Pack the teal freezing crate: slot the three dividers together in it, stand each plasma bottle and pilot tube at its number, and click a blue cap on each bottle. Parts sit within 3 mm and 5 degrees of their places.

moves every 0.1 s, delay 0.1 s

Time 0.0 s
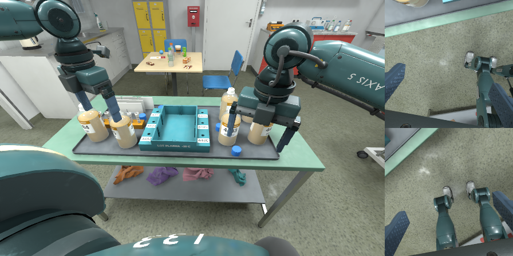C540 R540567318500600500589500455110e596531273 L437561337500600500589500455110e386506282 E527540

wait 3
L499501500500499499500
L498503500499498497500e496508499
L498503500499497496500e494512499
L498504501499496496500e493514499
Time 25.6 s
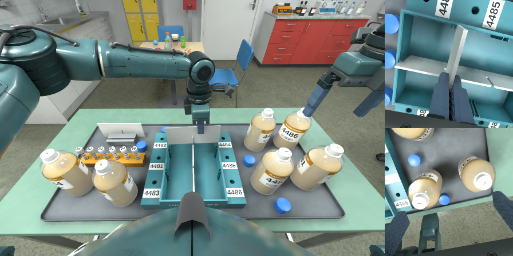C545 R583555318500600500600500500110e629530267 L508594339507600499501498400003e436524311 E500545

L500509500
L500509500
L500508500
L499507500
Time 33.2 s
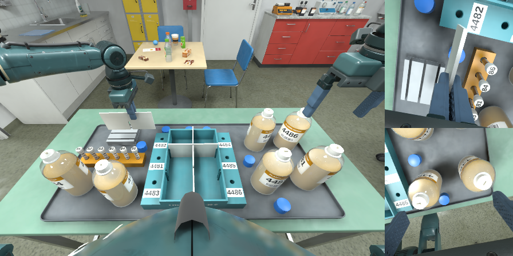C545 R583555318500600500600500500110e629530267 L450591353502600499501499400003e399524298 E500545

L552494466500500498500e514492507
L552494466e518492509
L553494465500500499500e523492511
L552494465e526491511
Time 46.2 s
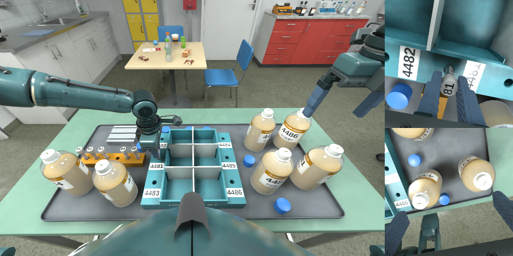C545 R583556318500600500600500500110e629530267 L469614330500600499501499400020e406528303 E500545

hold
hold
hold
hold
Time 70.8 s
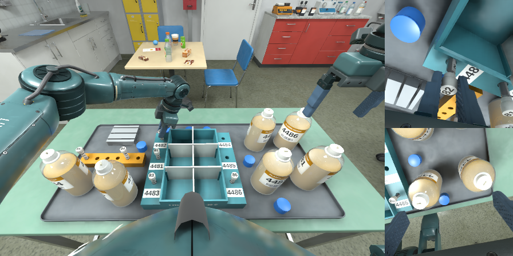C545 R583555318500600500600500500110e629530267 L467614354462592488527499404020e437538313 E500545

hold
L500501500499500500519
hold
hold
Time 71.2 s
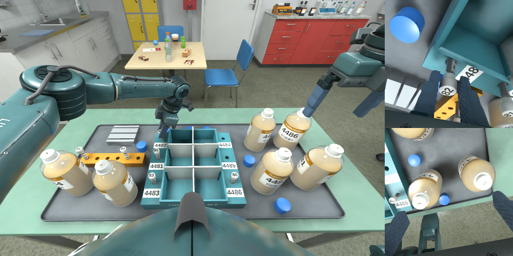C545 R583555318500600500600500500110e629530267 L468615354461591488527499404029e437538313 E500545

L499500500
L499495500
L500486500e499490500
L499477499500500499500e493482498
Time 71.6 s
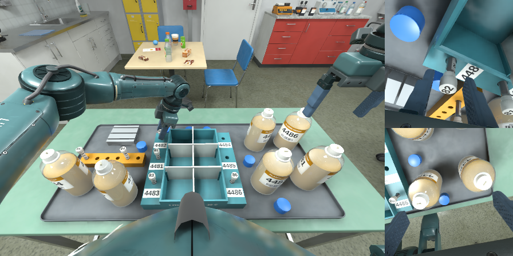C545 R583555318500600500600500500110e629530267 L467613354461591488527499404038e437538313 E500545

L495472497501501497500
L486474492502503491500
L474481483503507483500
L465487476505509476500
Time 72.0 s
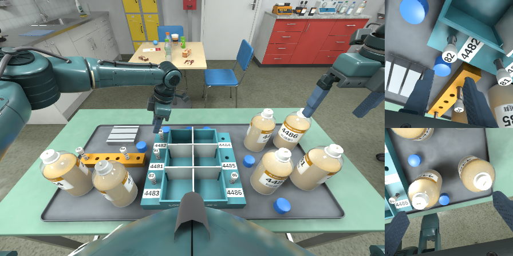C545 R583556318500600500600500500110e629530267 L463602351470595491524498403038e428530311 E500545

L461491472505510471500
L460496470503511470500
L461501470502511472500e432514437
L467506475501509478500
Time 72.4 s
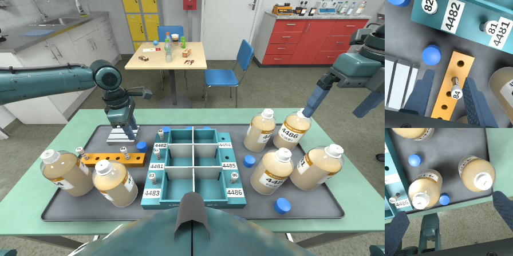C545 R583556318500600500600500500110e629530267 L447599339511599500508499400038e391531292 E500545

L478510484500505487500
L489511493500502494500
L496507498
hold
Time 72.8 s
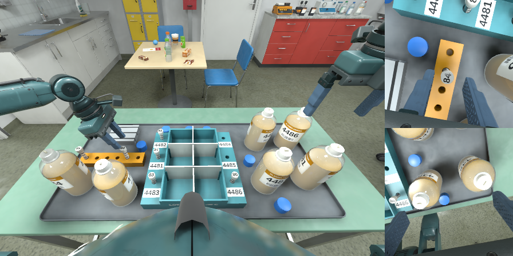C545 R583555318500600500600500500110e629530267 L438602333529596500501499400038e377535275 E500545

hold
hold
L500506500
L500513500
L500521499
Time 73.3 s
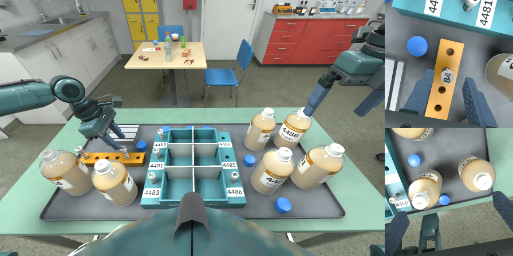C545 R583555318500600500600500500110e629530267 L438603333528596500501499400038e377535275 E500545

L500524499
L500521500
L500515500
L500508500
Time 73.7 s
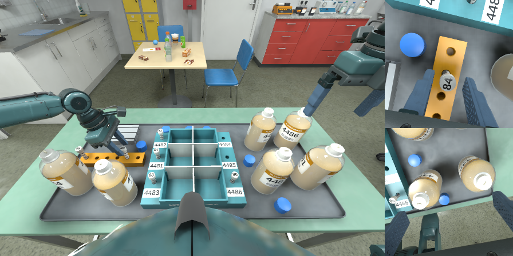C545 R583555318500600500600500500110e629530267 L438612333528596499501499400038e378539277 E500545

L500503500
hold
hold
L500500500500500500478
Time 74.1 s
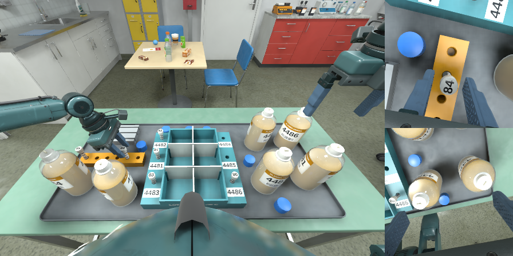C545 R583555318500600500600500500110e629530267 L438614333528596500501499400038e378539277 E500545

hold
hold
hold
hold
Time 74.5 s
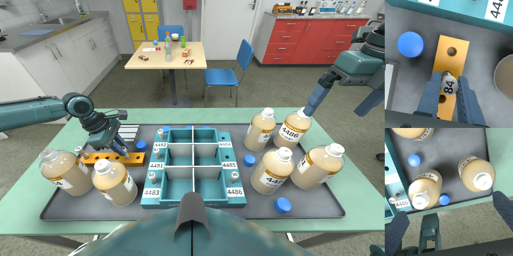C545 R583555318500600500600500500110e629530267 L438614333528596500501499400020e378539277 E500545

hold
L500498500500500500495
L500490500
L500480500
L501470500e500488499
L504462501
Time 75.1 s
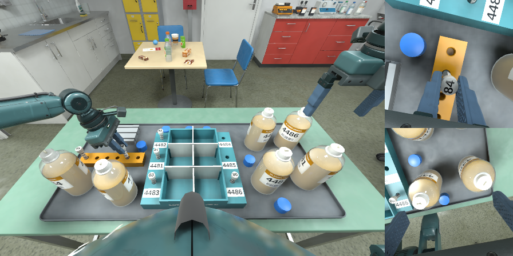C545 R583555318500600500600500500110e629530267 L438610333528596500501499400020e378538276 E500545

L516455504
L529454507
L543464510e522483528
L553477512e530486535
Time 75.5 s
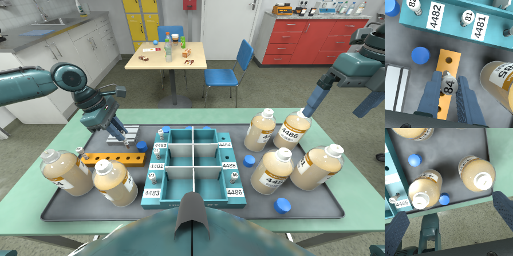C545 R583556318500600500600500500110e629530267 L445592335528596500501499400020e380532279 E500545

L558488514e536489537
L560496514e541494537
L560499514e544495534
L560500514e547497531
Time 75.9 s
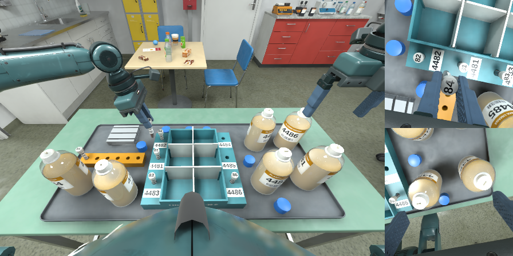C545 R583555318500600500600500500110e629530267 L469586341528596499501499400020e395527295 E500545

L560500514e549498527
L560500514e553500524
L560500514e556500520
L560501514
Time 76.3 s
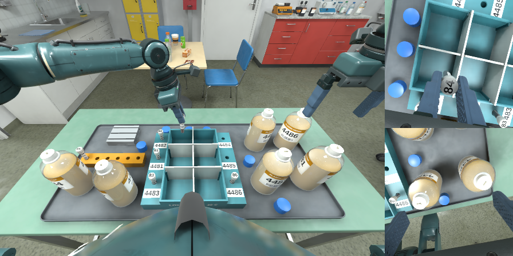C545 R583555318500600500600500500110e629530267 L496586347528596499501498400020e417526307 E500545

L560504514
L558510514500499500500
L552520513
L542530511e551519497
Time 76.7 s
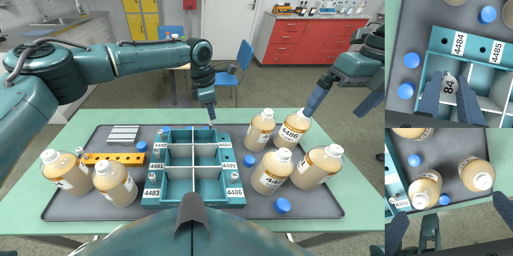C545 R583555318500600500600500500110e629530267 L522588353528596498502498400020e444530312 E500545

L525531507501500499500
L510525504
L501514502
hold
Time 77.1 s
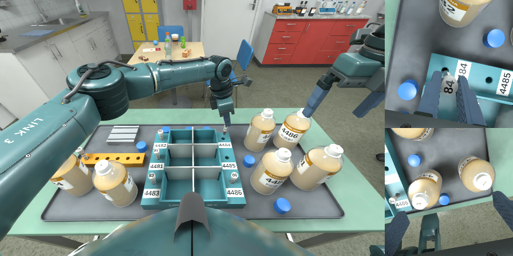C545 R583556318500600500600500500110e629530267 L534600355528596499502498400020e459538311 E500545

hold
hold
hold
L499500501
L498501501
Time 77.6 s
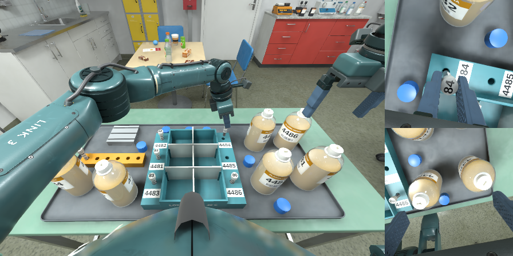C545 R583556318500600500600500500110e629530267 L534601356528596499502499400020e459538311 E500545

L499501500
hold
hold
L500504500
L500508500
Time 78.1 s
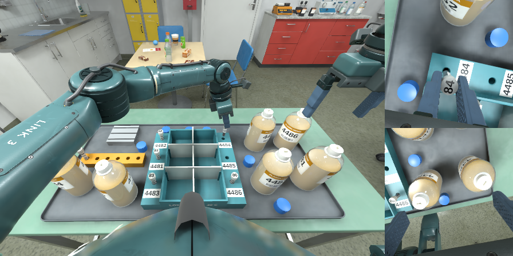C545 R583556318500600500600500500110e629530267 L534601356528596499502499400020e459538311 E500545

L500512500
L500515500
L500520500
L500524500
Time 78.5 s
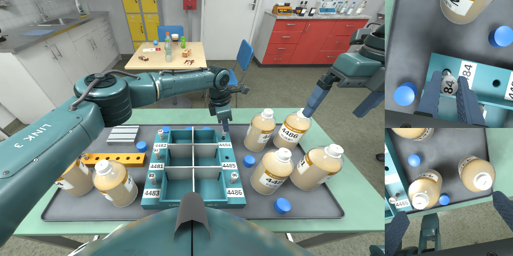C545 R583556318500600500600500500110e629530267 L534607356528596499502499400020e459541311 E500545

L500520500
L500513500
L500506500
hold
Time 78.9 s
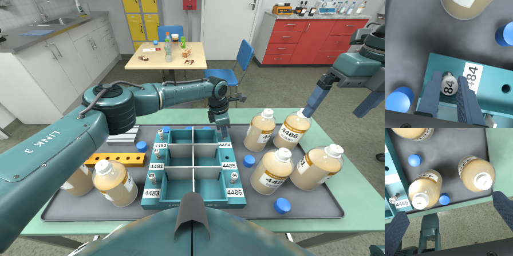C545 R583556318500600500600500500110e629530267 L534614356528596499502499400020e460546311 E500545

hold
L499501500500500500518
hold
L500501500
hold
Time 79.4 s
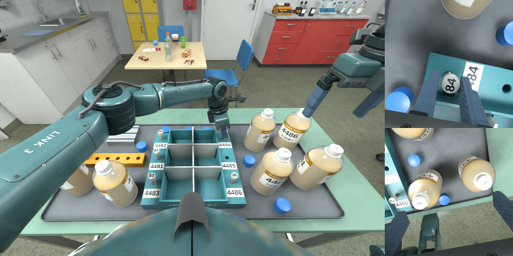C545 R583556318500600500600500500110e629530267 L534615356529596499502499400030e460546311 E500545

R500501500 L500498500
R501509500 L500490500e499489501
R503518501500499500500 L499480500e496485502
R504522501 L495472499e490482503
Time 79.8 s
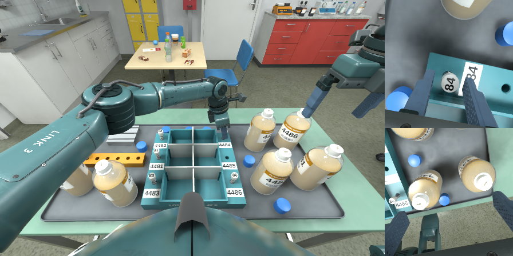C545 R583557318500600500600500500110e629531266 L534613356529596499502499400038e460545311 E500545

R502521501 L486470498500499501500
R501513500 L468475496500496502500
L451483493499492503500
L442490492499489504500e445481499
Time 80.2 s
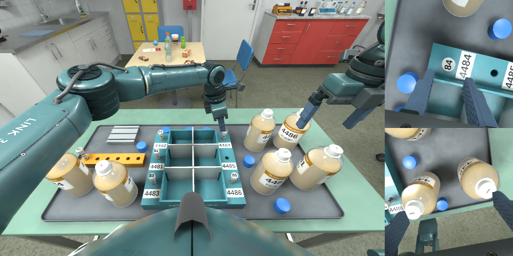C545 R584566319500600500600500501110e630533264 L527602355527596500504499400038e450537313 E500545

L439495491499486506500e449482495
L438498490498485506500e450485491
L438499490498485506500e453487488
L437500490498485507500e457489486
